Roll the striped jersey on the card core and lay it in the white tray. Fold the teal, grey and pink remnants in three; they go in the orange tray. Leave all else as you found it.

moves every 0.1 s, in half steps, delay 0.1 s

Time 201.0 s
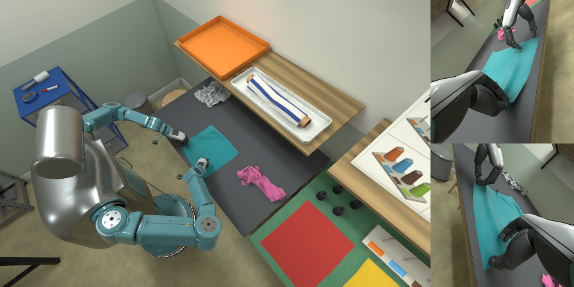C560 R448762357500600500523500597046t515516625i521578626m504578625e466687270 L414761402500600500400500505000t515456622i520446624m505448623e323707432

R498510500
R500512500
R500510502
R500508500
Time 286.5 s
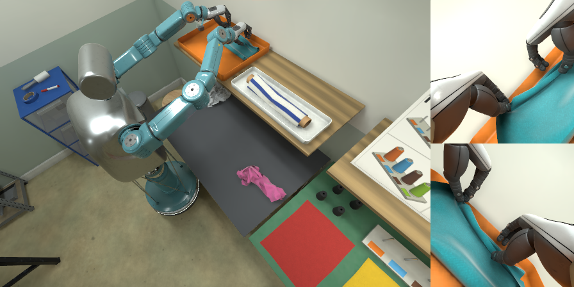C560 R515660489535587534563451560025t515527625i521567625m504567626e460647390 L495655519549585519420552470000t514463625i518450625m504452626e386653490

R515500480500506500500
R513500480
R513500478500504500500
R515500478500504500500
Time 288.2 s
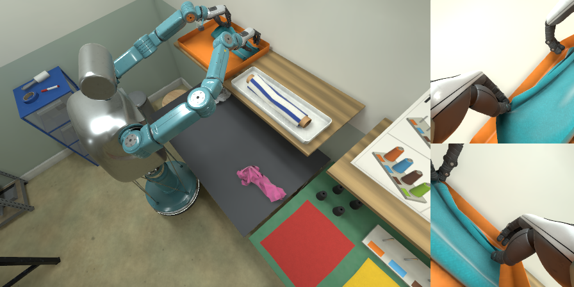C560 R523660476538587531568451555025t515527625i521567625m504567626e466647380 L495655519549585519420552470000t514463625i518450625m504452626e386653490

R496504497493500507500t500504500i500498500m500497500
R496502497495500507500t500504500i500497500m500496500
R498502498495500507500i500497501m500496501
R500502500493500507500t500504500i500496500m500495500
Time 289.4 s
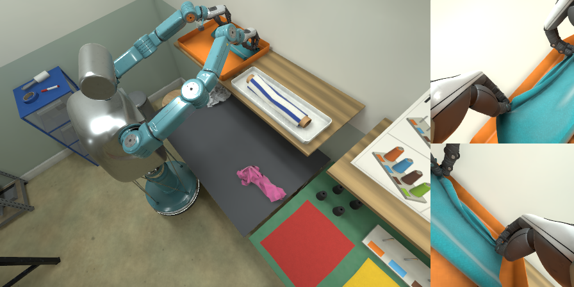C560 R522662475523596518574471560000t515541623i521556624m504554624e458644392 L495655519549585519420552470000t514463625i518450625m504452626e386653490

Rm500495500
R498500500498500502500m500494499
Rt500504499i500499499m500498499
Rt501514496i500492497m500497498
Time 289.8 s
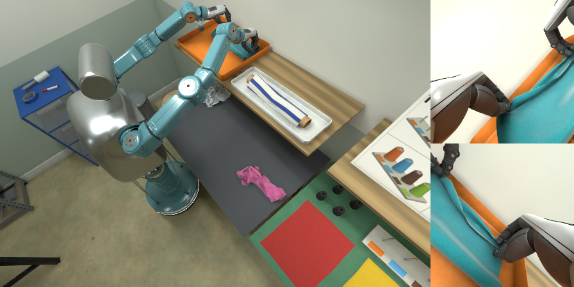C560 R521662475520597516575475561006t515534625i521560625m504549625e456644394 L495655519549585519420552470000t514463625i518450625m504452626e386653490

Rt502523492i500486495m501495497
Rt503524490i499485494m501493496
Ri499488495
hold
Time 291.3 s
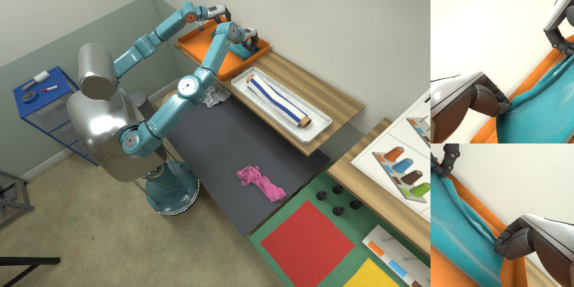C560 R521662475520597516575475561000t516542623i521554624m504548625e456644394 L495655519549585519420552470000t514463625i518450625m504452626e386653490

R504496501502498498500m501492496 L498498500
R506490503503498496500 L496496499498498502500
R508486503505498495500 L496494499497496504500
R507480505505498493500 L494492497497496506500
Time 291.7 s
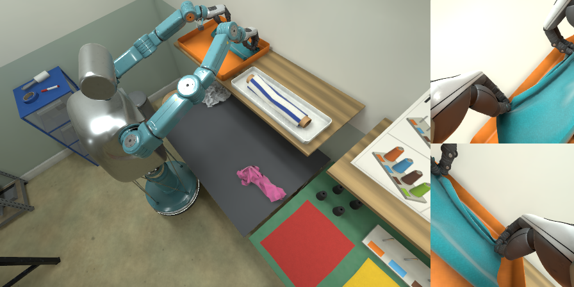C560 R522661476522596518574472561000t516542623i520554624m504548625e456643394 L495654519548586519420551468000t514463625i518450625m504452626e387652490

R508478503505498493500 L492492497497494506500
R504476503505498493500 L493490495497494506500
R502476500505498495500 L493488495497494506500
R501476496 L491488493497496506500
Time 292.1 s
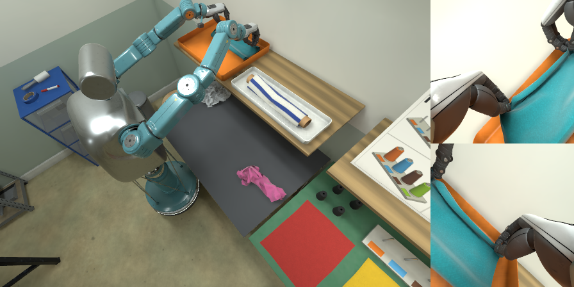C560 R523656476526594521572466561000t516542623i520554624m504548625e456642393 L493652518543588519420547464000t514463625i518450625m504452626e387649488

R497474496 L489486492497496506500
R493474495500498500500 L489484494497494506500
R491476495 L489484492499494506500
R493476491 L489484490499494506500
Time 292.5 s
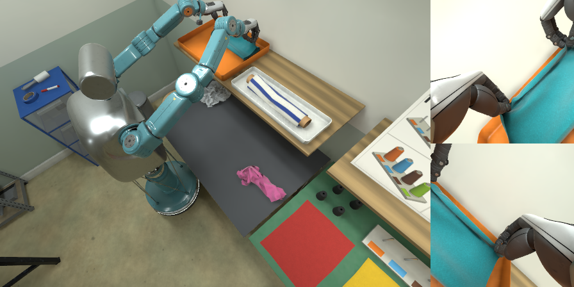C560 R522650475526594522571466562000t516542623i520554624m504548625e455640393 L490649517539590519419543460000t514463625i518450625m504452626e387647487

R491478491 L487484490497494506500
R489480490500498500500 L487486492
R489482490 L487488490497496504500
R487482490 L487490492497496506500
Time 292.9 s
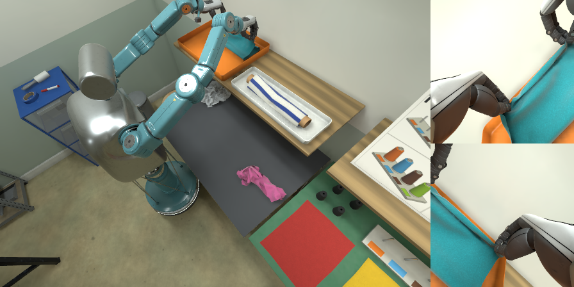C560 R520646473526594522571466562000t516542623i520554624m504548625e457638389 L488646515535592519419540456000t514463625i518450625m504452626e387644486

R485482490500498500500e508488473 L485490490497496506500
R485482488 L485490490497496506500
R485486488 L487492492497496506500
R485490490 L489494492497496504500
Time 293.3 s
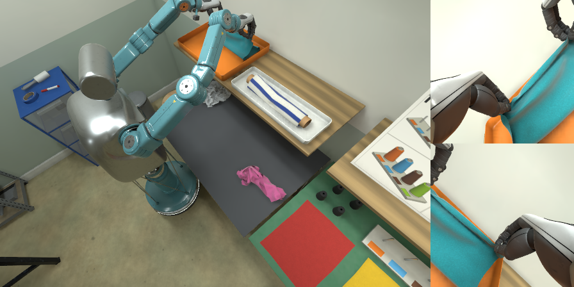C560 R517642471526594523570466563000t516542623i520554624m504548625e459636385 L485644513531593518419536453000t514463625i518450625m504452626e386642486

R489494490 L491494495
R493496493500498500500 L494496497500498502500
hold
hold
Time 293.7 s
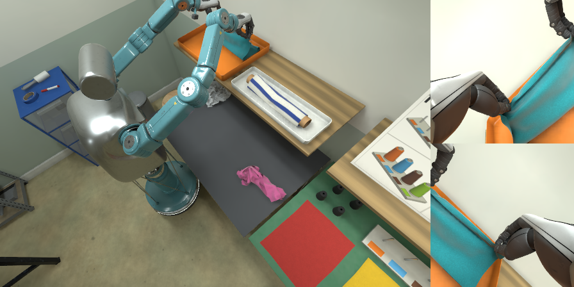C560 R515641469526594523569465563000t516542623i520554624m504548625e460635382 L483643512530594517420534452000t514463625i518450625m504452626e386642486

hold
hold
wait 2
R500496500 L498498500500500502500
R500494500500500502500 L498494500
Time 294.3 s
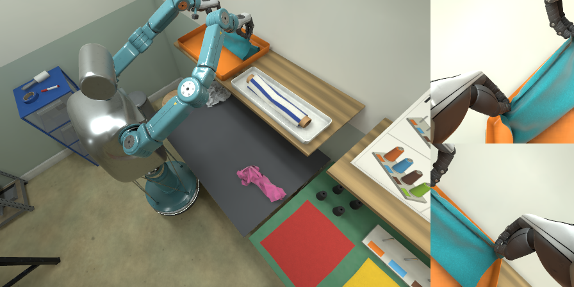C560 R515641469526594523569466563000t516542623i520554624m504548625e460635382 L483643512529594517419534452000t514463625i518450625m504452626e386641485

R498490500499500504500 L498488500498500502500
R498486500497500504500 L498488498497500504500
R498484500496500503500 L498484498497498506500
R498482498496502503500 L498482500497498506500
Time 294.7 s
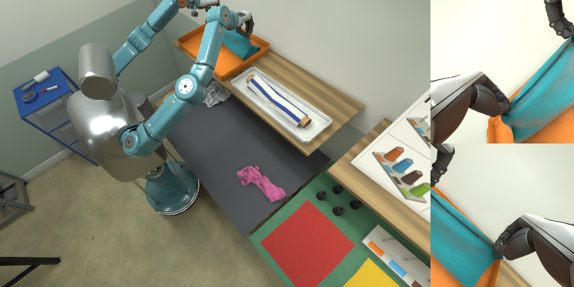C560 R515639469523595521570469564000t516542623i520554624m504548625e457633386 L483641512527595516419531451000t514463625i518450625m504452626e388637480

R498484498497502504500 L498484500
R498486500497500504500 L496490497500500502500e507466444
L496496499500498502500e506472454
R498498500 L498496500e503488478
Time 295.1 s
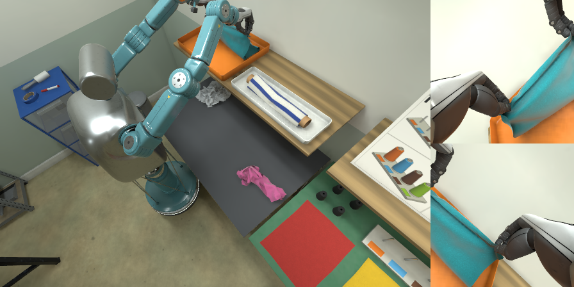C560 R514636469521596519571472564000t516542623i520554624m504548625e452631391 L482638511525596515419529450000t514463625i518450625m504452626e389631470

R500500498 Le500498498
hold
hold
hold
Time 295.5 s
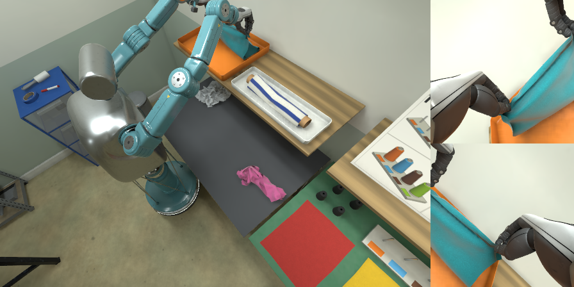C560 R514636469521596519571472564000t516542623i520554624m504548625e452631390 L482639511524596515419529449000t514463625i518450625m504452626e390631469

hold
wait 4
R500498500 L498498500
R500494500500500502500 L496496499500500502500e499504508
Le501508510
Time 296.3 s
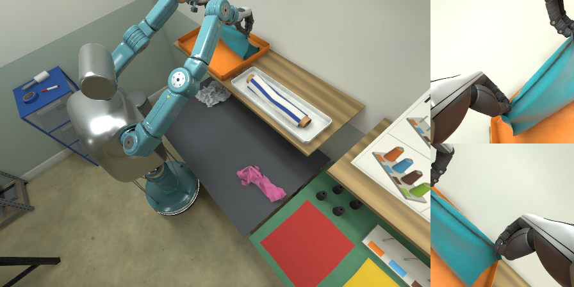C560 R515636469521596519571472564000t516542623i520554624m504548625e451630392 L482638511524596515419529449000t514463625i518450625m504452626e389631470

L496500501
hold
hold
hold
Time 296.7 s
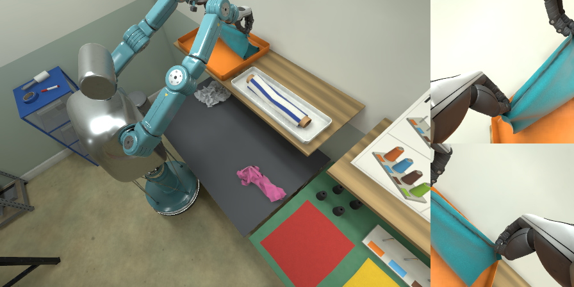C560 R514635469520596519572472564000t516542623i520554624m504548625e450630393 L482638511524596515418528449000t514463625i518450625m504452626e389631471

hold
hold
hold
R502504500 L504504501
R504506503500500498500 L506506503500502498500
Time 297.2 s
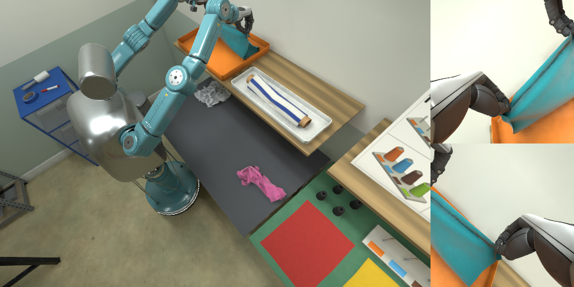C560 R514635469520596519572472564000t516542623i520554624m504548625e450630392 L482638511524596515418528449000t514463625i518450625m504452626e389631471

R507512505500502498500 L509510505
R509516505502502498500 L511512508503502496500
R509518507503502496500 L513514508503504496500
R511518506503502496500 L515514508503504496500
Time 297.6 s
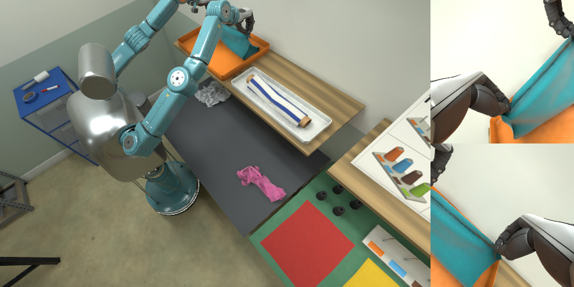C560 R516638470522596520572471563000t516542623i520554624m504548625e453632391 L484640512526595516418530451000t514463625i518450625m504452626e390633472

R511520508503502496500 L513516508503504494500e503522525
R511520510503502496500e508510501 L513518508503504494500e502528533
R513520510e504508503 L513522508501504496500e500526528
R511516508503502496500 L511516506501504496500
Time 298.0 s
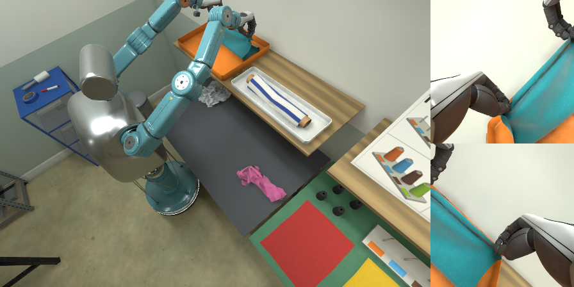C560 R518642472525595521572468562000t516542623i520554624m504548625e454635391 L487644514529594516418534454000t514463625i518450625m504452626e390638476

R511520508 L509518505503504496500
R513522508502502498500 L511520508503504496500
R513520512502502498500 L511520510501504496500
R513520510503502496500 L509520507501504496500
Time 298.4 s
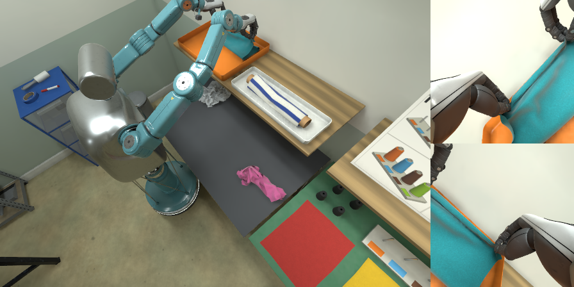C560 R521646474526594522572466560000t516542623i520554624m504548625e455637392 L489648516532593517418536457000t514463625i518450625m504452626e390642480

R511518508e500508502 L509516505503506496500e496512516
R511518506e499512508 L509520507503506496500e496510518
R511520508502502498500e501514506 L509518507503504496500
R511524508503502496500 L509520505501504496500
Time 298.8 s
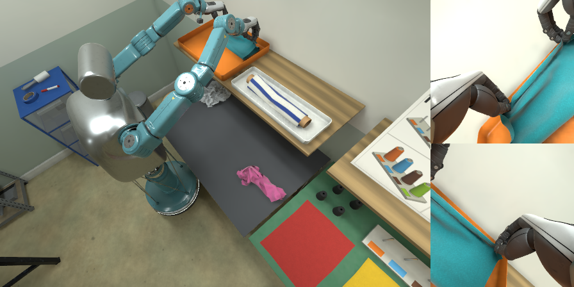C560 R523650475528593523572464559000t516542623i520554624m504548625e455640393 L491651517535592517417539460000t514463625i518450625m504452626e389645483

R511522506 L509522507
R509520505 L507518505500502498500
R507522505 L505518505500502498500
R505522505500500498500 L507520507
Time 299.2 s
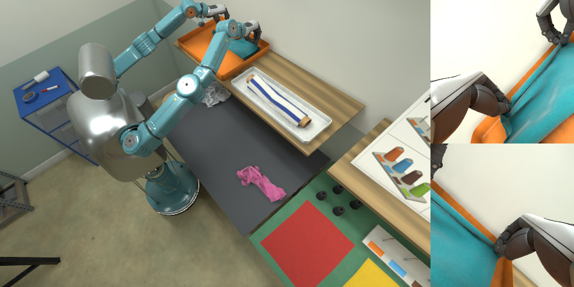C560 R525655477529593524572462558000t516542623i520554624m504548625e456643393 L493655518537591517417541462000t514463625i518450625m504452626e389648484

R508522503 L507520505500500498500
R506520501502500498500 L506518501502502498500
R504516503 L504512503
R502510502 L502510502
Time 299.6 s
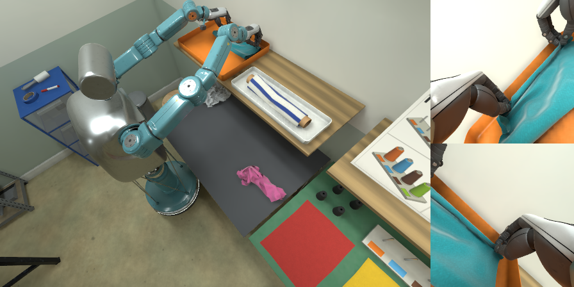C560 R527659477531592524571461558000t516542623i520554624m504548625e458645392 L494659519539591517417542463000t514463625i518450625m504452626e390650484

hold
R500502500 L500502500
hold
hold
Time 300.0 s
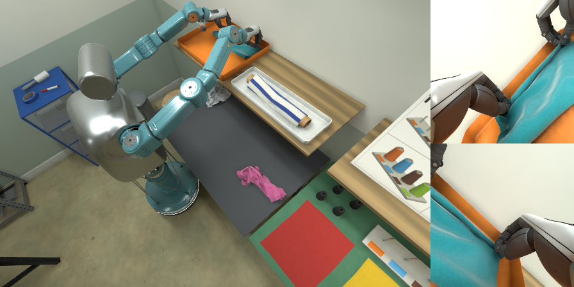C560 R527660478531592524571461558000t516542623i520554624m504548625e458645392 L494660519539591517417542463000t514463625i518450625m504452626e390651485

hold
hold
R502498500503500496500t502520491i500488495m501494496 L500498500501500496500t503479492i502513494m500506496
R504498503505500495500t501509496i500495498m500501498 L502498502503500492500t502489496i502505498m500499498
R504498503507500493500t499496500i500504501m500509500 L501500504503500492500t500500499i501493500m500490500
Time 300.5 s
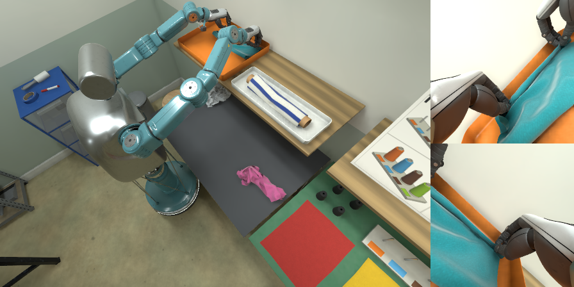C560 R527660478532591525571459557000t516542623i521554624m505548625e459646391 L494660519540590517418544464000t516462625i522451625m504452626e389652487

R502498502507500493500t499495501i500503501 L502500502503500492500t499498500i498495501m500494500
R502498500505500493500t499489501i500509501m500514501 L500498500503500492500t500504500i499490500m500490500
R500498502505500493500t499489501i500509501 L500498500505500493500t500511500i500487500m500489500
R500500500507500493500t500493500i500507500 L500498500503500492500t500510500i500489500
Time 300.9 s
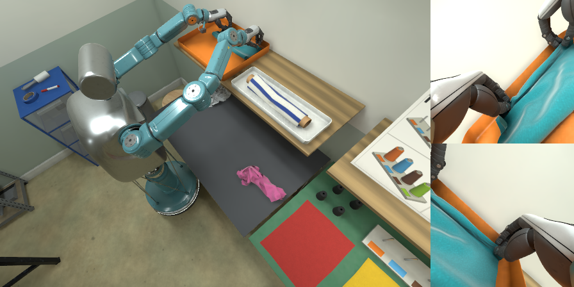C560 R528660478537588529569453556011t515534624i521560625m504560625e462647387 L495659519545587520421549465005t515463625i521443626m504443625e387655490

R500500500507500491500t500497500 L502498500503500492500i500494500
R502498500507500491500 L502496498503500492500e490506513
R500498502505500493500 L502498500503500492500e490504513
R500498500505500495500 L500498502503500492500
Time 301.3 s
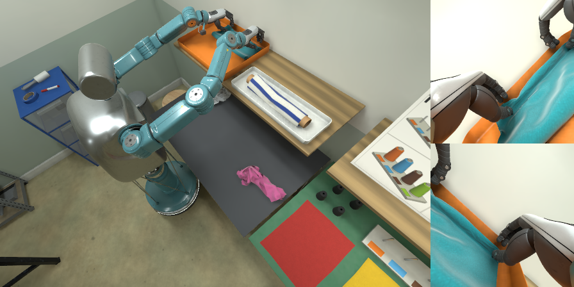C560 R528659479542584534566446553020t515529624i521565625m504565625e464648383 L495659520550584522423555466022t515471624i521435625m504435625e385657493

R500496500505500495500 L502496502503500494500
R502496500505500495500i500499500 L504496503501500496500
R504496503 L506496503501500496500
L505496505
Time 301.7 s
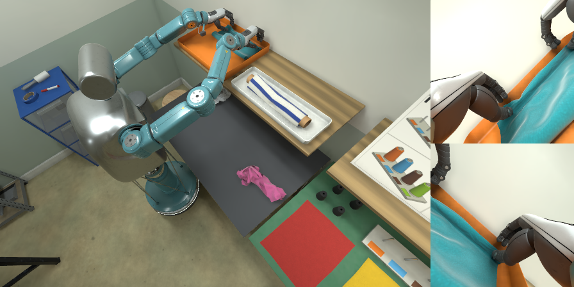C560 R528658479545581536563442551020t515529624i521564625m504565625e465649382 L496658520553581523426558467022t515472625i521435625m504435625e384658493

R501496504500500498500 L505496507502500498500
R504494503503500496500 L505494505503500496500
R504496503 L505496505
R502498502
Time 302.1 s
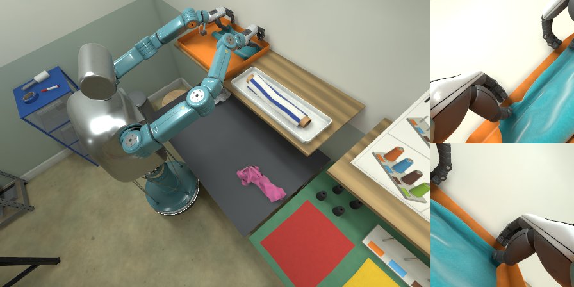C560 R529657480547580537563440550020t515529624i521564625m504565625e465649383 L497657521555580525427560468022t515472625i521435625m504435625e385657492

hold
hold
R500500500
hold
R500496500 L500494500
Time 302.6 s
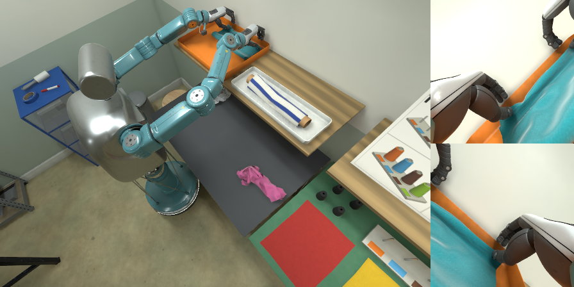C560 R529657480547580537562440550020t515529624i521564625m504565625e465649383 L497657522555580525427560468022t515472625i521435625m504435625e385657492

R498486500 L498486498
R494472497500498502500t500495500i500505500m500505500 L495474495498498502500t500504500i500496500m500496500
R489462492497498504500 L491462493497498506500
R483454490495498505500 L485454492497496508500
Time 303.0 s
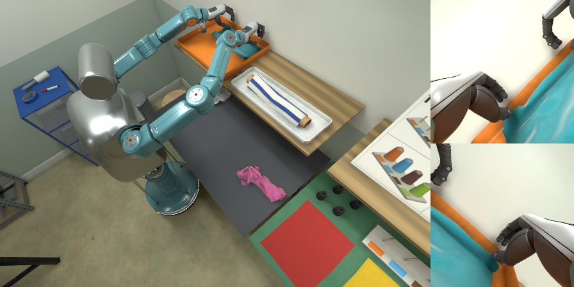C560 R528652479545581537563441551027t515526624i521567625m504568625e464646383 L496652521553581524426559466027t515474625i521432625m504432625e386653491

R478450485493498509500m500501500 L475452489495494509500
R472450482490496511500e487458494 L467452488494492511500
R466452479490496511500e489460490 L462452485494492513500
R463458475491498509500 L458458482494492513500
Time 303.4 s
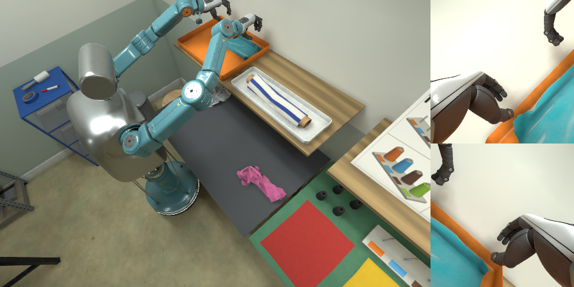C560 R522642475539586533565449556029t515525624i521569625m504569625e462638382 L490642518546586523424551460030t515476625i521431625m504431626e385646490

R461464475493498509500 L456464482494492511500
R459472476493496509500 L454472484494492511500
R455474478493496509500 L452474485495492509500
R455478478493496509500 L452478483495494509500
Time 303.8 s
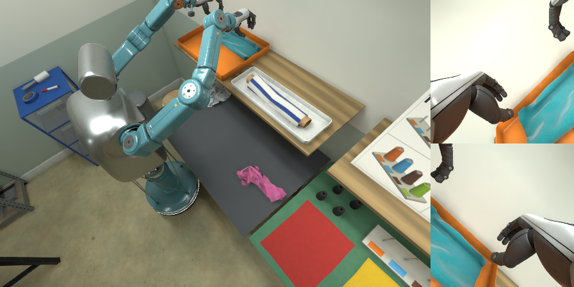C560 R513636470533590529567456560029t515524624i521569625m504569625e462634377 L480636514538590522423544454030t515476625i521431625m504431626e381642492

R456482480493496507500 L452482483495494509500
R462490483495498505500 L460488485495496507500
R470492486495498505500 L469492490497496506500
R481496491 L481496493e487490508
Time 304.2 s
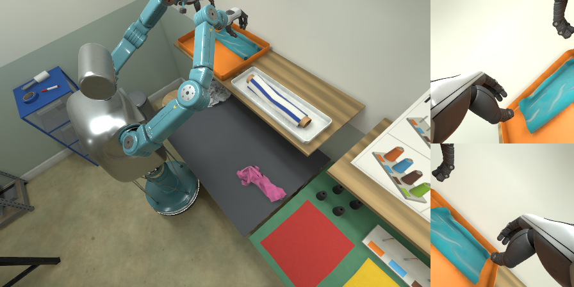C560 R505633466528592526567461563029t515524624i521569625m504569625e462631374 L471633511533592521423539450030t515476625i521431625m504431626e377640495

hold
L498500500498500502500
hold
hold
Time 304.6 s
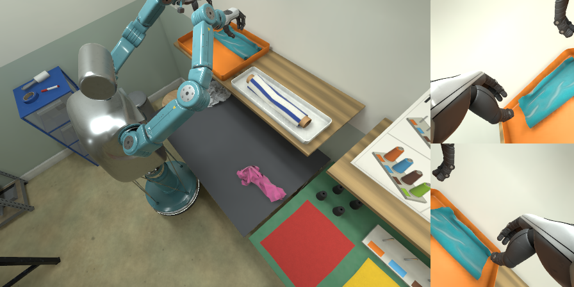C560 R504633465528593526567462564029t515524624i521569625m504569625e462631373 L470633511531593520422537449030t515476625i521431625m504431626e376639496

R481500489e503492480 L481500491
R461500479 L460500481
R440500466500498500500 L435502471
R425502460500496502500 L420504463500502500500
